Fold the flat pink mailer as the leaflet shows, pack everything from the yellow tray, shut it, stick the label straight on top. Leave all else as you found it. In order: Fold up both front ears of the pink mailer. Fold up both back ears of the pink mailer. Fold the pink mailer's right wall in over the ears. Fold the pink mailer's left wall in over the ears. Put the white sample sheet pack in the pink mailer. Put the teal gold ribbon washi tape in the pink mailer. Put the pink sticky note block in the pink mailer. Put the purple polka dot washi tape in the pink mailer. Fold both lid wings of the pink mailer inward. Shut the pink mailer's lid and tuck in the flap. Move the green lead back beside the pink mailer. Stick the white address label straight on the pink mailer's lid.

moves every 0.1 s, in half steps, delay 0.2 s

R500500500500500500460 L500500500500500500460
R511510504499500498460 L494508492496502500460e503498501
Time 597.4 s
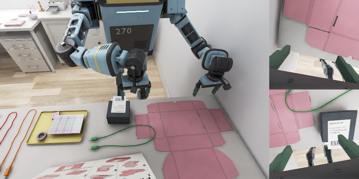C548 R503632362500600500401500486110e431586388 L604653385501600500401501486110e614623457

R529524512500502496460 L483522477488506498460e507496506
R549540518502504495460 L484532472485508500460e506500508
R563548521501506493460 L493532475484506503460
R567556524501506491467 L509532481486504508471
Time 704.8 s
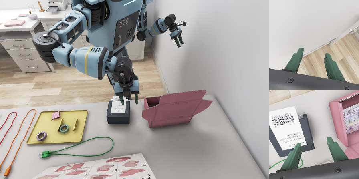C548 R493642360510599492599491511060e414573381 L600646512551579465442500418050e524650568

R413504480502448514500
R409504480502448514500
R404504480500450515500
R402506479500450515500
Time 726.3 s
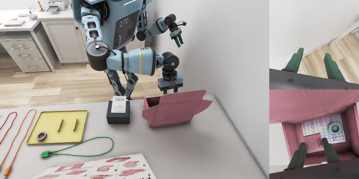C548 R551642365517594471402513484040e465585381 L599646512551579465443500418050e524650569

R503572477513500514500
R505580476515500515500
R503574481513500514500
R502558488506500508500
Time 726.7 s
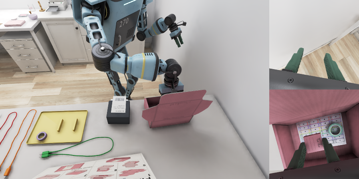C548 R552654361509597478401505484040e473591385 L600646512551579465443500418050e524650568

R499546494502500504500
R498540496
R500524500
hold
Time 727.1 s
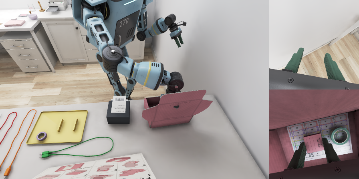C548 R552666359503599483401500485040e478595389 L600646512551579465443500418050e524650568

hold
hold
R500500500500500500519
hold
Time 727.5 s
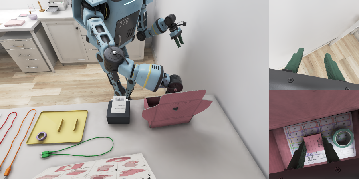C548 R552668359503598483401500485040e478596390 L600646512551579465443500418050e524650569

hold
hold
R500496500
R500474500e493482490
R499450503499500498500e485472480
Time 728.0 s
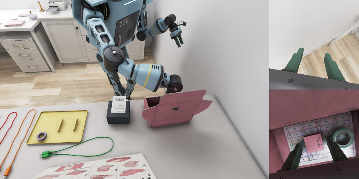C548 R552668359503598483401500485059e478596390 L600646512551579465443500418050e524650569

R498432510495500493500
R495426519488500488500
R493424520487502484500
R489432520487502486500
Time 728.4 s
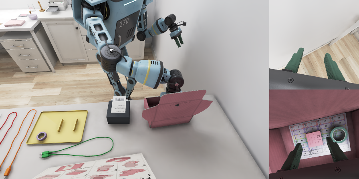C548 R552657361507598480401503484059e472590384 L600646512551579465443500418050e524650568

R476448515489502489500
R460464508492504492500
R442480501494506496500e436484484
R424490495495508498500e428484485
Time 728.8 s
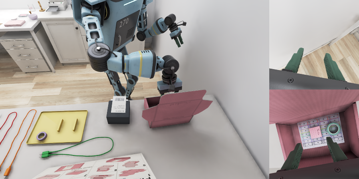C548 R547644364516594471402512485059e460586380 L600646512551579465443500418050e524650568

R403496491496510500500e411486490
R387500490496512500500e394484495
R377500487496514500500
R373504487496514500500
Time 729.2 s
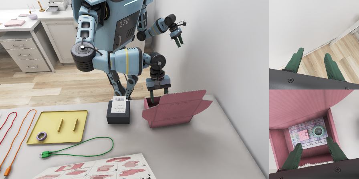C548 R529642363515593466401513491059e441583377 L600646512551579464442500418050e524650568

R374500484496512500500
R373500483498510501500
R373502478499510503500
R374504475500510504500
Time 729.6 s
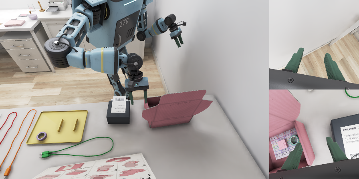C548 R502642360512591461401514500059e416577381 L600646512551579464442500418050e524650568

R373504474502510504500
R375504471502508504500
R374506469502508506500
R376508468505508507500e435464552
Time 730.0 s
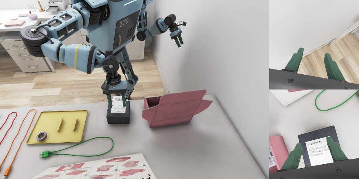C548 R475643354508592460401511507059e396567390 L600646512551579464442500418050e524650568

R376506468504508505500e442466553
R376506468502506506500
R373506467503506507500
R376506468504508505500
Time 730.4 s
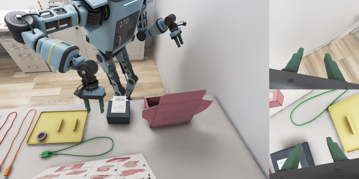C548 R448644347502593462401508513059e384559401 L600646512551579465442500418050e524650568

R376504468502508506500
R374506469502508506500e479484528
R376506468502506506500e483490522
R377506468502506506500e489494515
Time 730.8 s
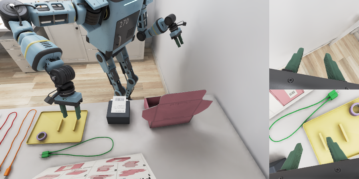C548 R421645339496593464402503518059e378553408 L600646512551579465443500418050e524650568

R385506471502506506500e495498509
R396504475502506506500e497504503
R417502479502506506500
R441502484
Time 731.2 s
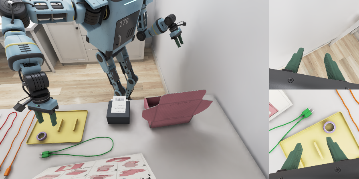C548 R395647333492594467403499523059e377553411 L599646512551579465442500418050e524650568

R468502492
hold
hold
hold
